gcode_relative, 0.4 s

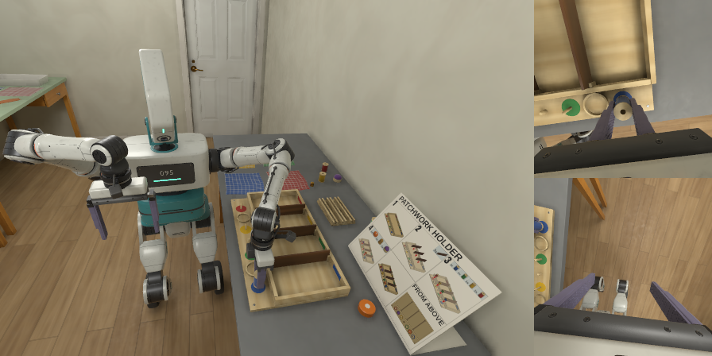R 430 -95 225, 0 0 -100, 0 -100 0, 128. L 543 270 40, 0 0 -100, 100 -7 0, 34. Base. Camera 1092 82 803, -80 27 -53, 28 96 7

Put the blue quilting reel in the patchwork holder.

T2 G91 G1 X0.0 Y0.3 Z-12.8 A0.0 B0.0 C0.0 S24.1
